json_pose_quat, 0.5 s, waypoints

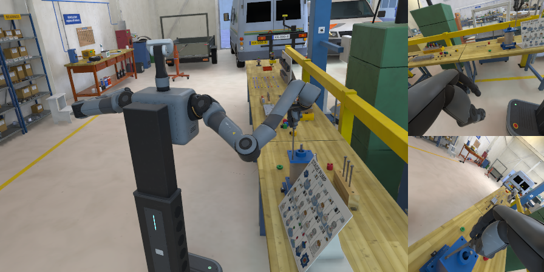R 251 -577 403, 9 3 -100, 83 56 9, 2, tips 17 36 123, 24 54 124, 6 55 124, -14 43 56. L 335 381 283, -33 -27 -91, -65 76 0, 15, tips 17 -24 124, 25 -69 125, 6 -44 75, -13 -40 67. Base. Camera -1135 -792 933, 83 41 -38, 42 -90 -7
{"right": {"position": [0.251, -0.577, 0.403], "rotation": [0.033, 0.470, 0.881, 0.033], "gripper": 0.002, "thumb": [0.017, 0.036, 0.123], "index": [0.024, 0.054, 0.124], "middle": [0.006, 0.055, 0.124], "ring": [-0.014, 0.043, 0.056]}, "left": {"position": [0.335, 0.381, 0.283], "rotation": [0.205, 0.337, -0.916, 0.073], "gripper": 0.015, "thumb": [0.017, -0.024, 0.124], "index": [0.025, -0.069, 0.125], "middle": [0.006, -0.044, 0.075], "ring": [-0.013, -0.040, 0.067]}, "base": [0.000, 0.000, 0.000]}

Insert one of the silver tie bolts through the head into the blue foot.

{"right": {"position": [0.251, -0.579, 0.298], "gripper": 0.000, "thumb": [0.020, 0.063, 0.110], "index": [0.023, 0.040, 0.117], "middle": [0.006, 0.039, 0.115], "ring": [-0.013, 0.043, 0.056]}, "left": {"gripper": 0.016, "middle": [0.006, -0.043, 0.075]}}
